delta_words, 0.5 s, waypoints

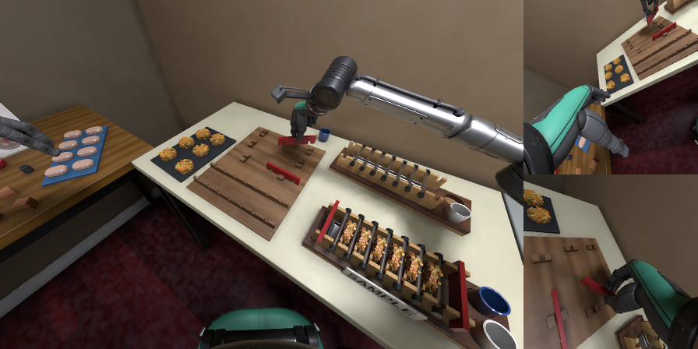R 111 316 444, 0 100 0, -10 0 99, 4, tips 15 37 124, 24 55 125, 6 56 125, -10 42 56, -22 42 51. L -403 204 191, 1 100 0, -41 0 -91, 96, tips 15 12 123, 21 -106 124, 4 -106 125, -13 -107 122, -28 -104 102. Base. Camera 424, 0 74 67, 100 0 0

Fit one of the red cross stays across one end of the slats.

R right 133 up 12 near 6 ccw 34 close 4t501509497i499495498m500495498r500500500l500500500 L right 0 B500500500
